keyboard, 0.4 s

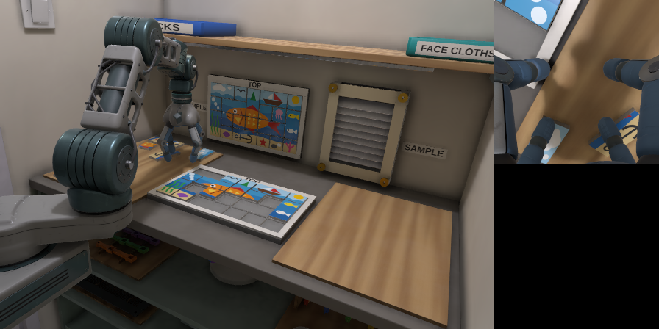R -179 397 1061, 0 100 0, -73 0 68, 83, tips 0 -51 157, 51 0 158, 0 51 158, -51 0 157. Base. Camera 455, 2 37 93, 100 -6 0

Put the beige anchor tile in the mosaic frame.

> a58 f9 w70 e32
